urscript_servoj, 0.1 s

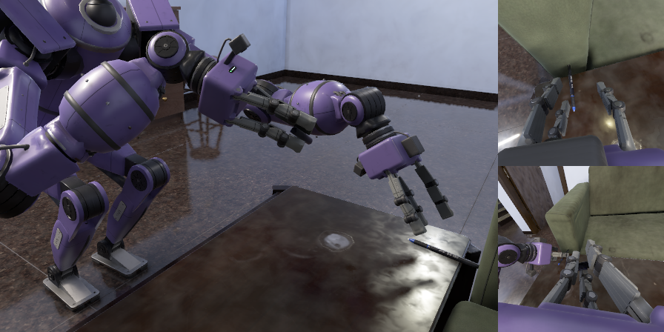R joints 91 54 -21 117 -151 73 62, 827 -73 271, 87 28 -40, 13 -93 -34, 8. L joints 105 36 -22 54 35 -63 19, 1000 117 75, 64 -15 -75, -10 -99 11, 65. Torso joints 21. Camera 1131 -625 463, -55 74 -38, 81 59 0
servoj([1.5796, 0.9496, -0.3661, 2.0360, -2.6385, 1.2717, 1.0734]) # right
rq_move(239) # right
servoj([1.8330, 0.6304, -0.3869, 0.9448, 0.6171, -1.0970, 0.3275]) # left
rq_move(125) # left
set_torso([0.021])

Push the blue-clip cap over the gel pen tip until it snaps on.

rq_move(255) # right
servoj([1.8364, 0.5956, -0.3248, 0.9189, 0.5460, -1.1238, 0.5944]) # left
rq_move(202) # left
